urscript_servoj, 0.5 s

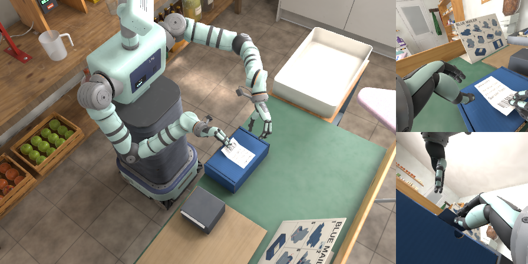R joints 32 10 -38 110 -46 -69 91, 568 -48 97, 91 -1 -42, 42 -14 90, 0, tips 13 34 103, 18 41 105, 4 43 104. L joints 78 44 -47 87 85 -62 70, 642 28 145, -2 -57 -82, -98 19 -10, 40, tips 13 -13 105, 18 -65 105, 3 -65 105. Torso joints 189. Base. Camera 946 -635 1175, -39 43 -82, 80 60 -6
servoj([0.5578, 0.1696, -0.6630, 1.9271, -0.7964, -1.2032, 1.5811]) # right
rq_move(255) # right
set_thumb([0.013, 0.034, 0.103]) # right
set_index([0.018, 0.041, 0.105]) # right
set_middle([0.004, 0.043, 0.104]) # right
servoj([1.3615, 0.7710, -0.8171, 1.5103, 1.4786, -1.0734, 1.2280]) # left
rq_move(129) # left
set_thumb([0.013, -0.013, 0.105]) # left
set_index([0.018, -0.065, 0.105]) # left
set_middle([0.003, -0.065, 0.105]) # left
set_torso([0.189])
set_base([0.000, 0.000, 0.0000])

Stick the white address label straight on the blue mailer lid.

servoj([0.5591, 0.1676, -0.6614, 1.9300, -0.7925, -1.2042, 1.5747]) # right
set_thumb([0.017, 0.049, 0.097]) # right
set_index([0.016, 0.028, 0.099]) # right
set_middle([0.004, 0.039, 0.102]) # right
servoj([1.3586, 0.7720, -0.8169, 1.5114, 1.4779, -1.0716, 1.2264]) # left
rq_move(130) # left
set_thumb([0.013, -0.014, 0.105]) # left
set_index([0.018, -0.066, 0.105]) # left
set_middle([0.004, -0.065, 0.105]) # left
set_base([0.000, 0.000, 0.0002])
